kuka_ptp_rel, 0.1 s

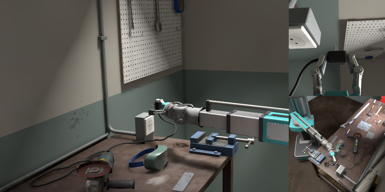R joints -36 110 106 -89 -25 -2, 801 452 189, 98 19 -1, 1 1 100, 39. Torso joints 491. Camera -863 996 618, 94 -27 -21, -28 -96 -4

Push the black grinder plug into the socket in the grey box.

PTP_REL {A1 0.00, A2 -0.1, A3 -0.1, A4 0.20, A5 -0.01, A6 -0.18}
GRIP(30.0)
SET_torso({t1 -10.5})
